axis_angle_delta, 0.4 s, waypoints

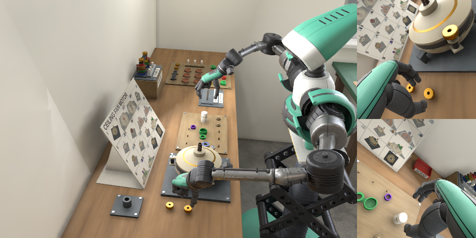R 447 -215 151, 0 1 -100, 100 1 0, 56, tips 15 11 124, 24 82 125, 7 82 126, -10 40 66, -21 39 60. L 488 381 56, 0 1 -100, -57 82 1, 38, tips 15 -20 125, 23 -73 125, 7 -73 125, -10 -40 66, -22 -39 59. Base. Camera 455 1283 926, 7 -85 -52, -99 -10 3

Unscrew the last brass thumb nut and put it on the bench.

right position: 0.1 0.0 0.0; gripper: 5.6; thumb: 0.0 0.0 0.0; index: 0.0 0.0 0.0; ring: 0.0 0.0 -0.1; little: 0.0 0.0 0.0
left position: -0.3 -0.5 5.6; rotation: -0.01 0.01 -1.00 42.4; gripper: 3.8; thumb: 0.0 0.0 0.0; index: 0.0 0.0 0.0; middle: 0.0 0.0 0.0; ring: 0.0 0.0 0.0; little: 0.0 0.0 0.0
base: 0.0 0.0 0.0
